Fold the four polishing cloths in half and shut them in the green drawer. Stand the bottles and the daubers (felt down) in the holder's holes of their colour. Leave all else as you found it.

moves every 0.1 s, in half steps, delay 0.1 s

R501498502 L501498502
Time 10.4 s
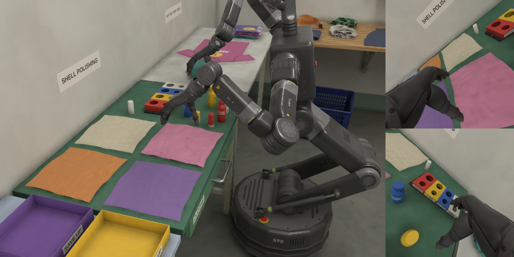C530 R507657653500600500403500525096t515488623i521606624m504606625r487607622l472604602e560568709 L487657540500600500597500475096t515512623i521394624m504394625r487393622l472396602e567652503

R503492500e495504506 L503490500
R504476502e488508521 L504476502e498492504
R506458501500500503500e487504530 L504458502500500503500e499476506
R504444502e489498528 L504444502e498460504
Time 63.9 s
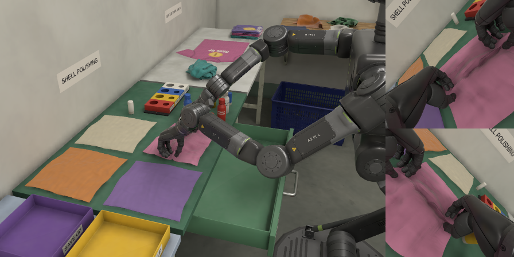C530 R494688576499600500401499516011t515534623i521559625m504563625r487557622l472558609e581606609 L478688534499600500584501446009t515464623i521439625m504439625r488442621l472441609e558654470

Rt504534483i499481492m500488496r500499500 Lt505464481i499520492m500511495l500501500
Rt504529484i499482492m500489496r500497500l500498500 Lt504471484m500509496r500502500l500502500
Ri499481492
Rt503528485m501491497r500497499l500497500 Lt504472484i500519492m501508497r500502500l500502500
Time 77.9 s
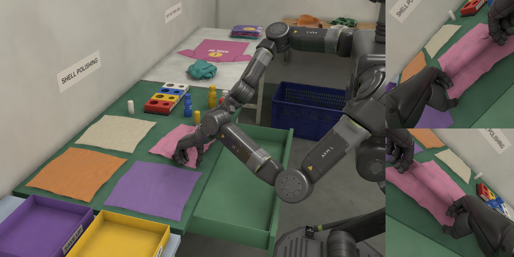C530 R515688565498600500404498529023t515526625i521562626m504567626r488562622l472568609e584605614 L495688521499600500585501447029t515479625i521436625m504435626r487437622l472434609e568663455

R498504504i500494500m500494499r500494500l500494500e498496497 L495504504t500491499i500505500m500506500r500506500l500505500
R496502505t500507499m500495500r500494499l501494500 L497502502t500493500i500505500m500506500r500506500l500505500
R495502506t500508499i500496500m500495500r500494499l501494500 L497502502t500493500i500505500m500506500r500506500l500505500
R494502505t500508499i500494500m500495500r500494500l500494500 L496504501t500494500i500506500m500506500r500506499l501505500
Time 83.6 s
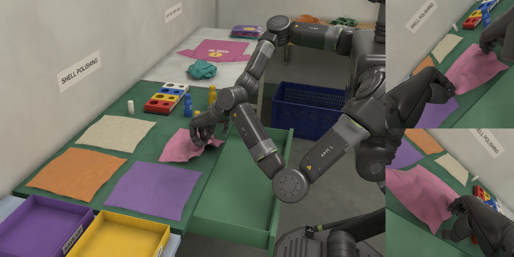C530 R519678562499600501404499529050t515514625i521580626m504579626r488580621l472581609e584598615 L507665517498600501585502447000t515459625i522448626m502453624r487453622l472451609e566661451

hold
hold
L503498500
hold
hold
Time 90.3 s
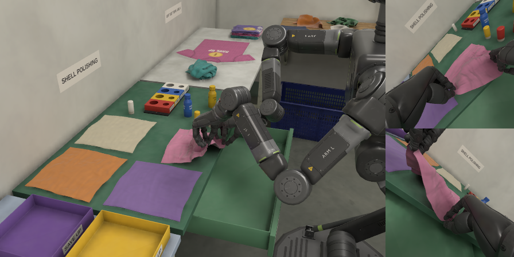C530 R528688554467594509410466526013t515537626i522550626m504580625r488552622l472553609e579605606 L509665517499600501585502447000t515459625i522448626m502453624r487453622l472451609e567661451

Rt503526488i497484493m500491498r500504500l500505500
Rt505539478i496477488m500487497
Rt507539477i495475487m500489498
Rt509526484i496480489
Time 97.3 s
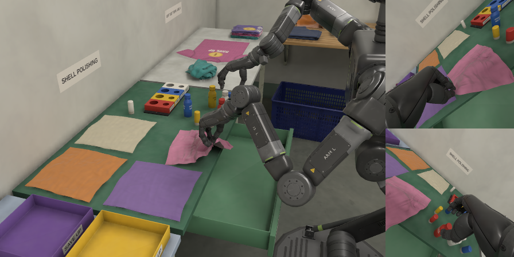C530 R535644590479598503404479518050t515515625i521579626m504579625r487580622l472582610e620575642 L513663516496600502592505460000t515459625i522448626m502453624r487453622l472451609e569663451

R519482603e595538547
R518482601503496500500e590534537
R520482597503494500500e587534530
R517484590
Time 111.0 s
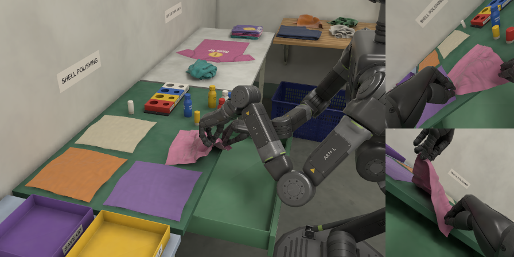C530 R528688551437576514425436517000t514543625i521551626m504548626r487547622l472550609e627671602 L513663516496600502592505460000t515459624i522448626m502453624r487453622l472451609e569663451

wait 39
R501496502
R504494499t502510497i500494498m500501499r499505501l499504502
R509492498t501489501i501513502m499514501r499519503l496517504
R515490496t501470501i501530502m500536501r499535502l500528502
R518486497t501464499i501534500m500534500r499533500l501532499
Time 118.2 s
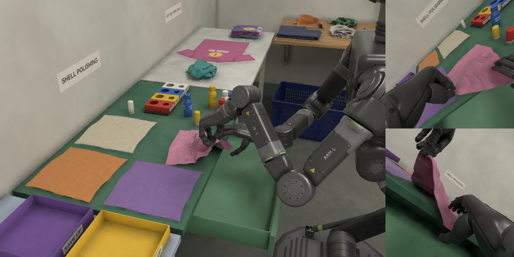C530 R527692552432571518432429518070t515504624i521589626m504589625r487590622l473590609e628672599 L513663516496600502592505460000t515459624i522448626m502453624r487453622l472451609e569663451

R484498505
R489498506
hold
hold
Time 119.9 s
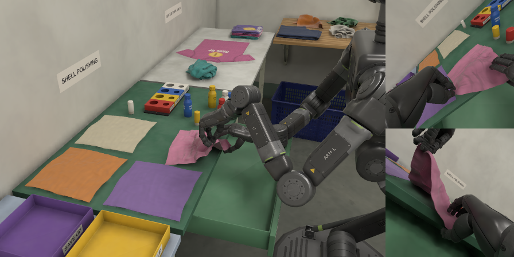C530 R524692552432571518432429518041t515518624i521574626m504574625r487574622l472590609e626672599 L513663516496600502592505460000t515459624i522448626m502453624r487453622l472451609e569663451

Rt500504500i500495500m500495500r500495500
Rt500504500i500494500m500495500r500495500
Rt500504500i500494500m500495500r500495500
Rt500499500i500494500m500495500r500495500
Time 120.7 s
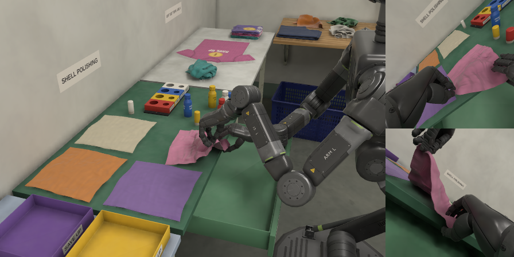C530 R524691552432571518432429518028t515520625i521563626m504564627r488562622l472590609e626672599 L513663516496600502592505460000t515459624i522448626m502453624r487453622l472451609e569663451

Ri500491499m500492499r500495500
Rt500502499i500495498m500496498r500494500
Rt500508499i500492498m500495498r500494500
Rt500510498i500492497m500495497
Rr500497499
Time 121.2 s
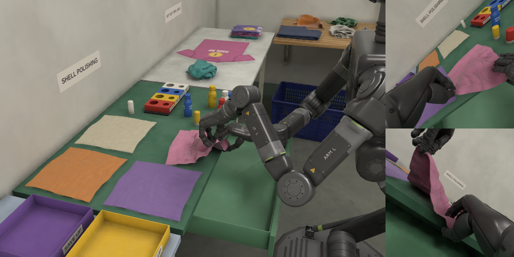C530 R524691552431570518432429518023t515522624i521559626m504560626r487556623l472590609e626672599 L513663516496600502592505460000t515459624i522448626m502453624r487453622l472451609e569663451

R506506501t501508499r500496498
hold
R507504500
R507504500i499493498r501497499
R509502498m500496499
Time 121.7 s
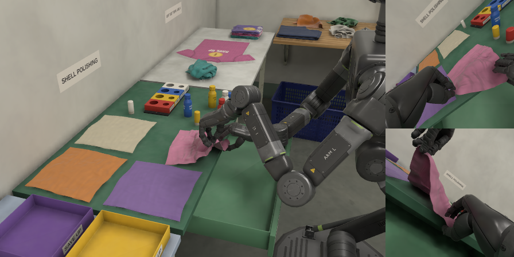C530 R524691552431570518432429518018t515525624i521558626m504559625r487556622l472590609e626672599 L513663516496600502592505460000t515459624i522448626m502453624r487453622l472451609e569663451

Rt500505499
R509502498t500505499i500493498
R509502498m501496499
R509502498
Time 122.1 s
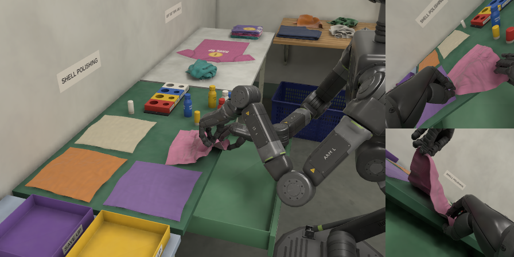C530 R525690552431570518432429518012t515529623i521556626m504557625r488554622l472590609e627672599 L513663516496600502592505460000t515459624i522448626m502453624r487453622l472451609e569663451

R509502498t500502500i500494498
R509502498t500503500i499493498m500496499
R509500498t500504499i499493498r500499499
R509500498t500505499i499492498m500495499
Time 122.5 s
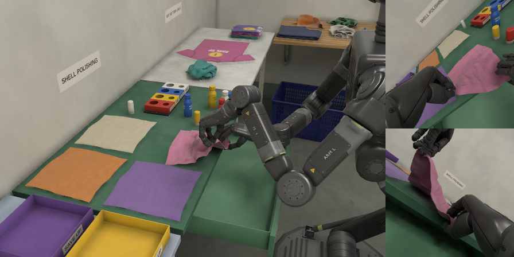C530 R526690552431570518432429518007t516533623i521554625m504556626r488553621l472590609e627672599 L513663516496600502592505460000t515459624i522448626m502453624r487453622l472451609e569663451

R509500498t500505498i500491497m500495498
R509500498t500505499i500491497m500495498
Rt500504499
R509502498
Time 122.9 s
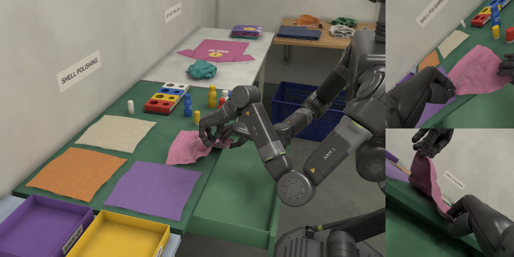C530 R527689552431570518432429519000t516537622i522551625m504553625r488552621l472590609e628673599 L513663516496600502592505460000t515459624i522448626m502453624r487453622l472451609e569663451

R509502498t500503500i499492498m500497499
R509500498
R509500498m500496499e499498506
Rt501505498i498491496m500496499
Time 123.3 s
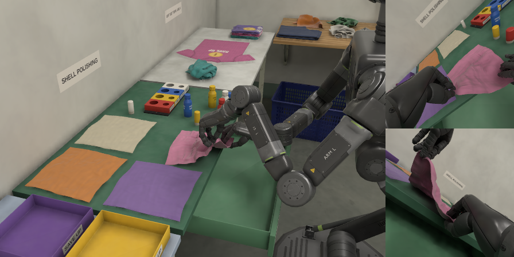C530 R528689551432571518432429518000t515537622i522550626m504552625r488552621l472590609e628673599 L513663516496600502592505460000t515459624i522448626m502453624r487453622l472451609e569663451

R507500500i498491497m500495499
hold
R507500500
Rt501506499
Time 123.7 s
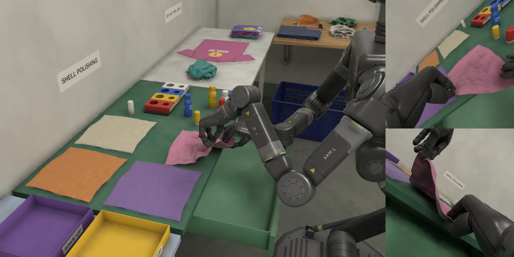C530 R529689551432571518432429518000t515537622i520549625m503551626r488552621l472590609e628673600 L513663516496600502592505460000t515459624i522448626m502453624r487453622l472451609e569663451

Ri500492497
hold
Rt501507498i500491497m501495498
hold
Rt501508498i499492497m501494498
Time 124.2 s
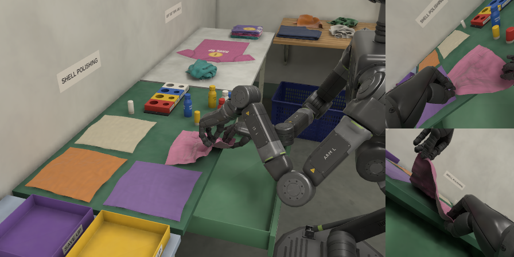C530 R529689551432571518432429518000t515536623i521548625m504551626r488552621l472590609e629673600 L513663516496600502592505460000t515459624i522448626m502453624r487453622l472451609e569663451

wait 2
Rt502509497m500494497
hold
R503496500
R502490503 L501496502
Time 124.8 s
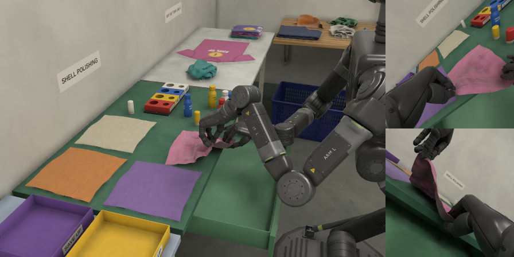C530 R529689551432571518432429518000t515536623i522547625m504551626r488552621l472590609e629673600 L513663516496600502592505460000t515459624i522448626m502453624r487453622l472451609e569663451

R502480506 L501494502
R500470507 L503492500500500503500
R503464510498500494500 L503492500501500504500
R502462516496500485500 L504492502502500506500
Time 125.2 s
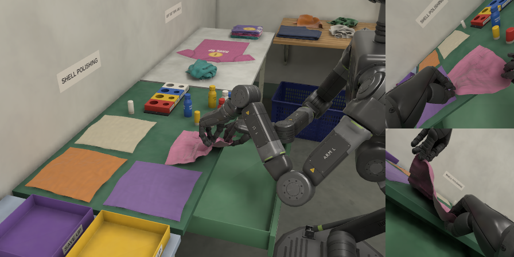C530 R529686552432571518431430518000t515536623i522547625m504547624r488552621l472590609e628672601 L513663516495600502592506460000t515459624i522448626m502453624r487453622l472451609e569663451

R502460519493498478500 L504492502502500506500
R500462520492498473500e477480522 L506494501502500506500
R501464522494498472500 L506494501503500508500
R500464520494498472500 L506494501503500508500
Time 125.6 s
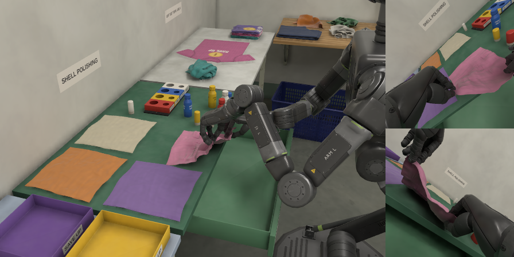C530 R530679555443581515422441520000t515536623i522547625m504547624r488552621l472590609e625669605 L513662516491600504591510460000t515459624i522448626m502453624r487453622l472451609e570663450

R500464520494498472500 L506494501503500508500
R500464520494498475500 L504494499502500506500
R501464522494498475500 L506494501502500506500
R501464522492498473500 L504494502503500508500
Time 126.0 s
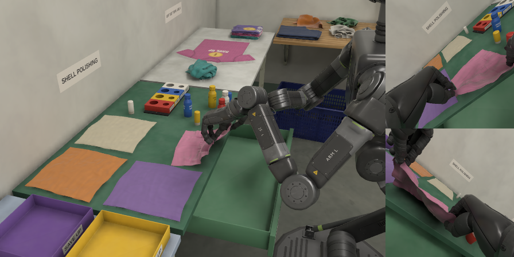C530 R530673559459590510412457521000t515536623i522548625m504547625r488552621l472590609e619665607 L514661516486599505591515460000t515459624i522448626m502453624r487453622l472451609e571664448

R500464520494498475500 L504494502503500508500
R500468517495498476500e466472511 L504494502502500506500
R501474514496498481500 L506494501502500503500
R501480514496498485500 L504496499502500503500
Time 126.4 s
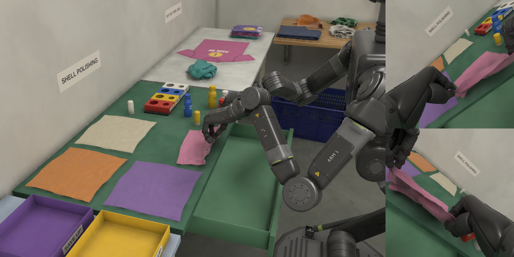C530 R531667562474596506406473521000t515536623i522548625m504547625r488552621l472590609e613660609 L514660517482598507590519461000t515459624i522448626m502453624r487453622l472451609e573665448

R502488509497498490500
hold
hold
hold
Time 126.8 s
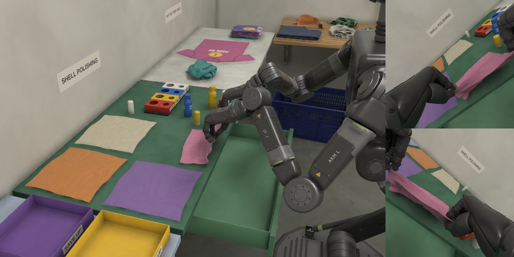C530 R531665563480598504404480521000t515536623i522548625m504547625r488552621l472590609e611658609 L514660517481598509590521461000t515459624i522448626m502453624r487453622l472451609e573665447

hold
R502492503 L499492498
R501486504 L499484498
R498478504 L498476497
R496472505 L498472497
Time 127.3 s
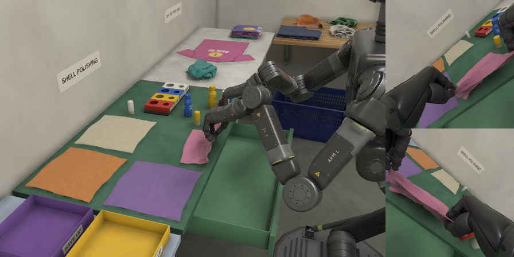C530 R531663564480598504404480521000t515536623i522548625m504547625r488552621l472590609e610658609 L514658517481598508590521461000t515459624i522448626m502453624r487453622l472451609e572664448

R496466505501502502500 L498466497
R498464507 L498462497498500501500
R496464505 L496460495
R496464505 L495462496
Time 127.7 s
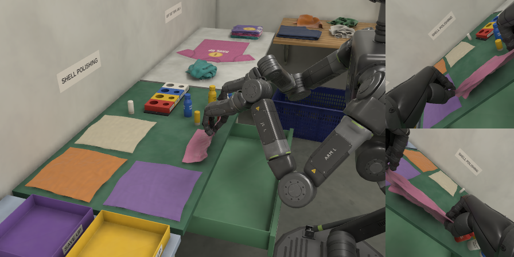C530 R530656564480598504404479521000t515536623i522548625m504547625r488552621l472590609e606655609 L514651517481598508589521460000t515459624i522448626m502453624r487453622l472451609e568662450

R496466505 L496464495
R498470507 L496468495
R499478506 L499474496
R499482506 L499482496
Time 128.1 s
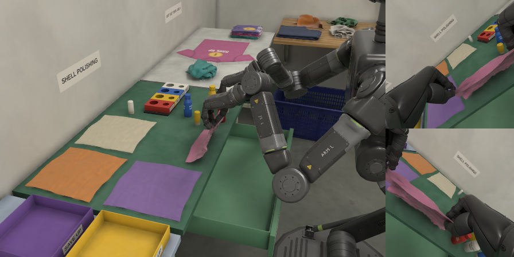C530 R529651564480598504404479521000t516536623i522548625m504547624r488552621l472590609e603653608 L513646517481598508589521460000t515459624i522448626m502453624r487453622l472451609e565659452

L500488497
hold
hold
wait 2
B495500500
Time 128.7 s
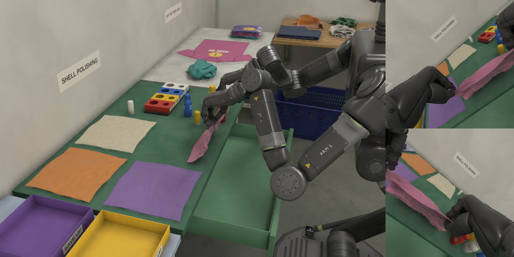C530 R528650564480598504404479521000t516536623i522548625m504547624r488552621l472590609e603652608 L513645517481598508589521460000t515459624i522448626m502453624r487453622l472451609e564659452

B483500500
B466500500
B453499500
B445499500
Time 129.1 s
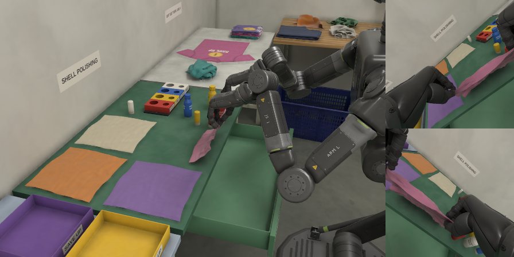C530 R539650561480598504404480521000t516536623i522548625m504547625r488552621l472590609e614652605 L524645513481598508589521460000t515459624i522448626m502453624r487453622l472451609e575659449

B445499500
B453500500
R493504508502500499500 B466500500
R489506508 B483500500
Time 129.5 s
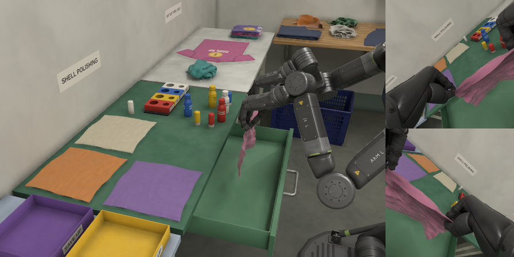C530 R561649555479598504405479521000t516536623i522548625m504547624r488552621l472590609e633652599 L545644507480598508589522460000t515459624i522448626m502453624r487453622l472451609e595659443

hold
hold
hold
hold
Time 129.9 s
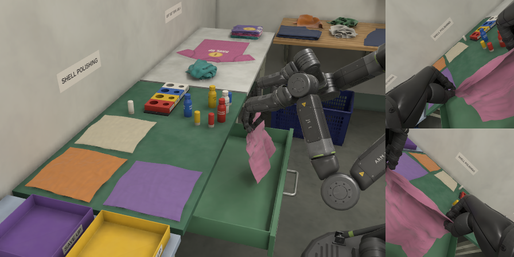C530 R559650555480598504404480521000t516536623i522548625m504547624r488552621l472590609e634652599 L544645507481598508589521460000t515459624i522448626m502453624r487453622l472451609e595659443

L505494494
hold
hold
hold
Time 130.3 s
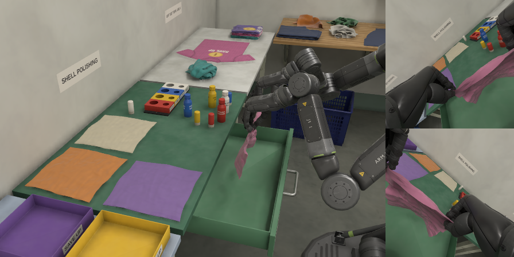C530 R560650555480598505404479520000t516536623i522548625m504547624r488552621l472590609e634652599 L544645507481598508589521460000t515459624i522448626m502453624r487453622l472451609e595659443

hold
hold
R503498500500500500500 L503498500500500500500
hold
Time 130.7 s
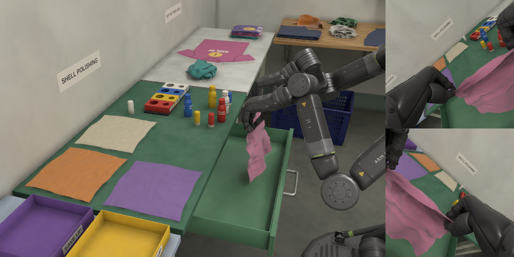C530 R560650555480598504404480520000t516536623i522548625m504547624r488552621l472590609e634652598 L544645507481598508589521460000t515459624i522448626m502453624r487453622l472451609e596659443

L502498499
R501498502
hold
hold
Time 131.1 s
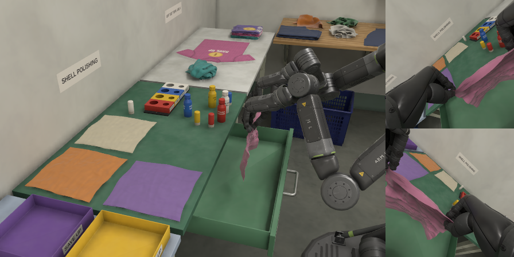C530 R560650555480598504404480520000t516536623i522548625m504547624r488552621l472590609e634652598 L544645507481598509589521460000t515459624i522448626m502453624r487453622l472451609e596659443

hold
hold
hold
hold
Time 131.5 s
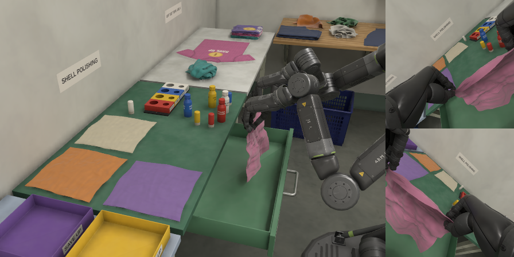C530 R560650554480598504404480520000t516536623i522548625m504547624r488552621l472590609e634652598 L544645507481598509589521460000t515459624i522448626m502453624r487453622l472451609e596659443

hold
hold
hold
hold
